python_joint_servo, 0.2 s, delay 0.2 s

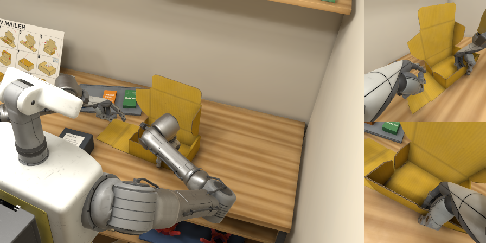R joints 47 26 -61 95 38 -84 73, 613 -37 817, -34 9 -94, 94 -4 -34, 13, tips 15 31 135, 23 60 132, 6 61 130, -11 62 129. L joints 27 51 -36 117 52 -60 48, 598 189 912, -15 -38 -91, -97 25 5, 0, tips 27 -85 102, 31 -119 131, 6 -44 71, -11 -41 63. Torso joints 767. Base. Camera -461 -587 2111, 68 30 -67, 45 -89 6
right.servo_j([0.814, 0.456, -1.060, 1.659, 0.666, -1.463, 1.283])
right.gripper.move(0.013)
right.move_thumb(0.015, 0.031, 0.135)
right.move_index(0.023, 0.060, 0.132)
right.move_middle(0.006, 0.061, 0.130)
right.move_ring(-0.011, 0.062, 0.129)
left.servo_j([0.476, 0.888, -0.631, 2.042, 0.913, -1.055, 0.833])
left.gripper.move(0.000)
left.move_thumb(0.027, -0.085, 0.102)
left.move_index(0.031, -0.119, 0.131)
left.move_middle(0.006, -0.044, 0.071)
left.move_ring(-0.011, -0.041, 0.063)
torso.move(0.767)
base.move(0.000, 0.000, 0.000)

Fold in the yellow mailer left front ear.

right.servo_j([0.802, 0.451, -1.062, 1.638, 0.679, -1.446, 1.275])
right.gripper.move(0.021)
right.move_thumb(0.016, 0.033, 0.135)
right.move_index(0.024, 0.069, 0.135)
right.move_middle(0.007, 0.071, 0.135)
right.move_ring(-0.011, 0.066, 0.131)
left.servo_j([0.356, 0.937, -0.505, 2.039, 1.057, -0.887, 0.800])
left.move_thumb(0.027, -0.085, 0.103)
left.move_middle(0.006, -0.044, 0.069)
left.move_ring(-0.010, -0.041, 0.064)
torso.move(0.766)
